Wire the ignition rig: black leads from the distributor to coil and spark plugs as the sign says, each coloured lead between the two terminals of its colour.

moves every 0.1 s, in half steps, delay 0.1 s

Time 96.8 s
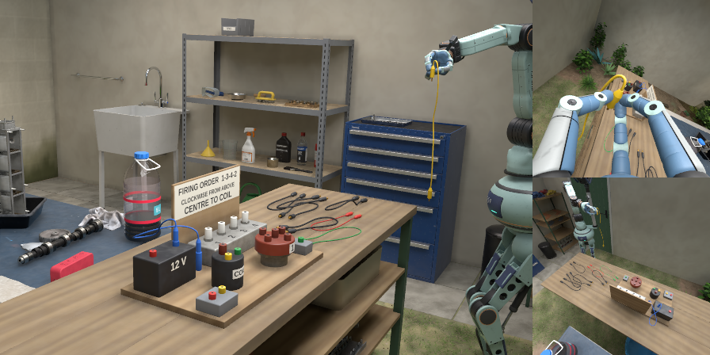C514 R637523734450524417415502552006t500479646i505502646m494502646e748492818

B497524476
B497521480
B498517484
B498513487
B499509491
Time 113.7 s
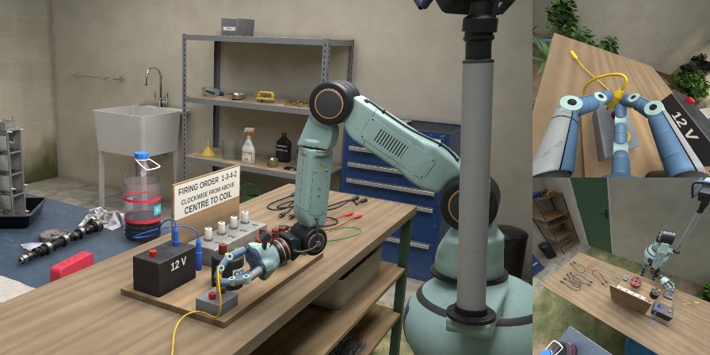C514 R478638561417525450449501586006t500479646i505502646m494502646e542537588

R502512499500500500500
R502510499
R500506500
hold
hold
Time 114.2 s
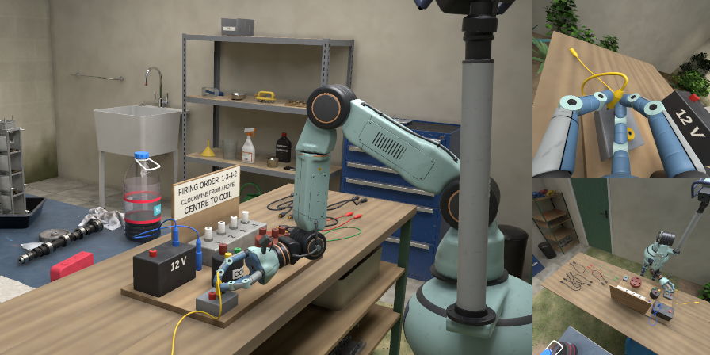C514 R478641561417524450449502586006t500479646i505502646m494502646e541540589

hold
Rt500521489i473485477m528485476
R500502500t500524487i470483473m531484472
R500506500t500524487i469483472m531483472
R501508502
R500510500t500524487
R500512500m531483471
R500512500
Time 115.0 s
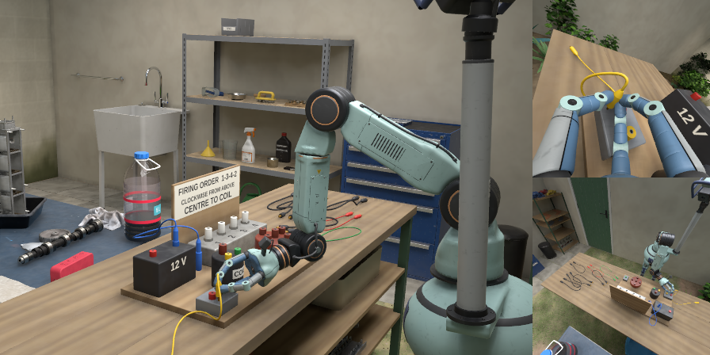C514 R478642561417524450449502586005t500480645i504502646m495502646e540541589

Rt500527484i466481466m534482466
Rt500530481i463480461m536480461
Rt500533478i461479455m539479455
hold
Rt500532479
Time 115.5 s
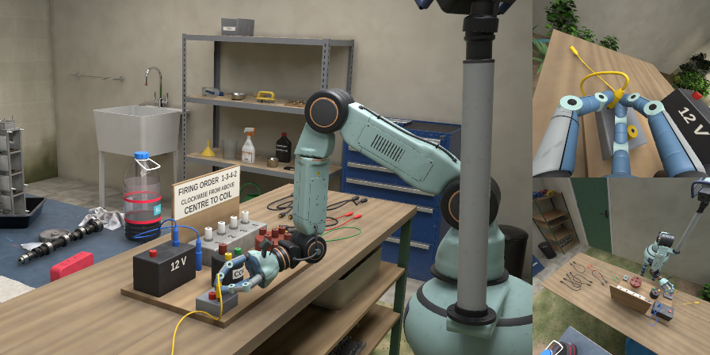C514 R478643562416524450449502586004t500480645i505502646m496502646e539542589

R498504501
R498500501
hold
Rt500531480
hold
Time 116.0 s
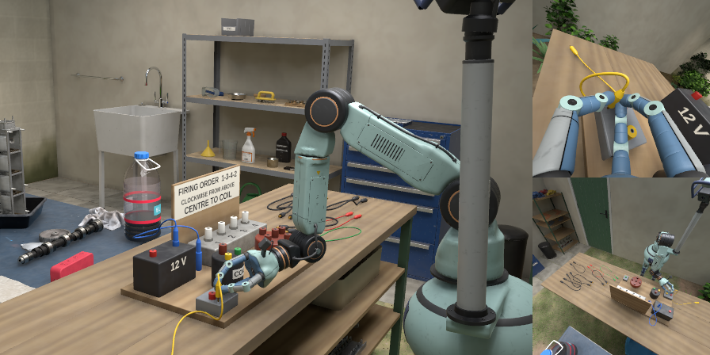C514 R478643562417524450449502586003t500481644i505503646m496502646e540542589

hold
Rt500511493i476486479m524487479
Rt500481500i504502501m496503501
Rt500483498
Rt500482498m496505501
Rt500496500m494507501
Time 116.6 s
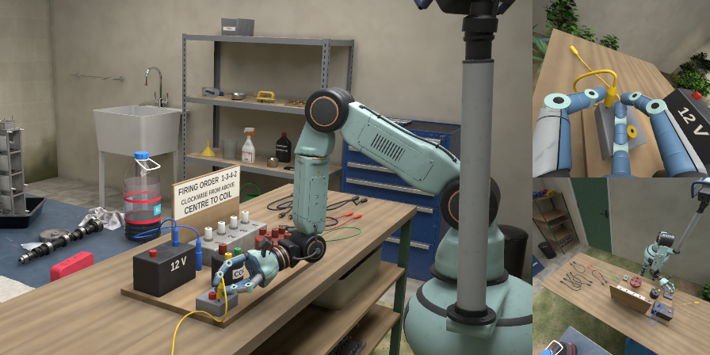C514 R478643562417524451449502586018t500465643i509503647m494503646e540542589

R500502500t500505501m492507501
Rt500508502m489507502
Rt500506501m488506503
Rm486505505
Rt500502500m485504505
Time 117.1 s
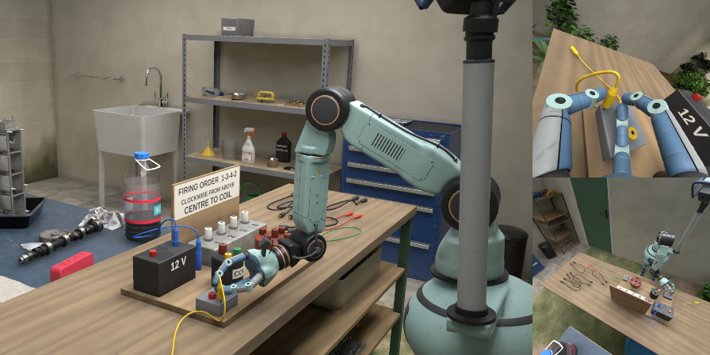C514 R478642561417525451449502586018t500469645i509504647m492506645e540541589

Rm486502506
Rm488500505
Rm492498503
R500496500m497496500
R497480499496500501500m500496498
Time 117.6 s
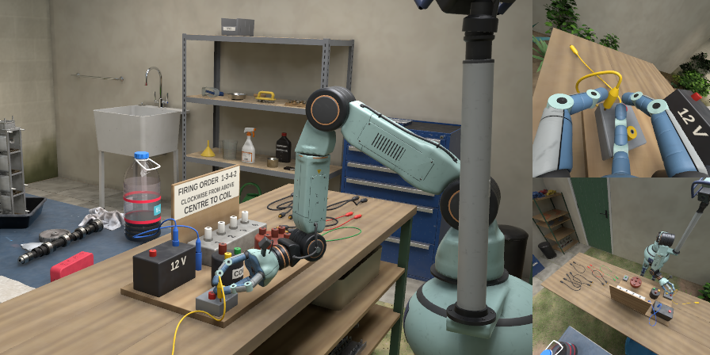C514 R478642562417525451449502586020t500470645i509504647m487506649e540541589

R497470499m505498496
R498472501496500501500t500498501m506501497
R499482503t500497502m504502499
hold
Rt500498501
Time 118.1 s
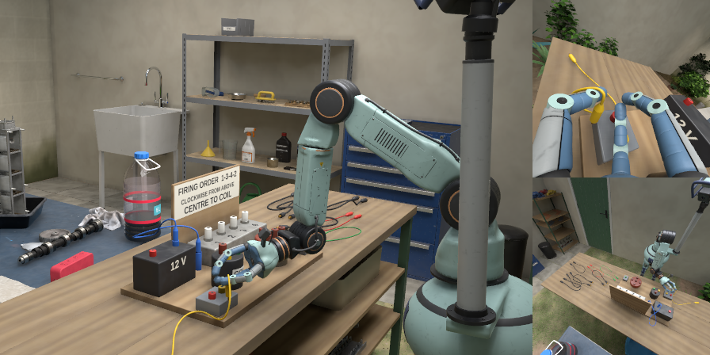C514 R478636562417523450449503586019t500468646i509504647m491504646e542536588

hold
hold
hold
hold
R492498486507500491500
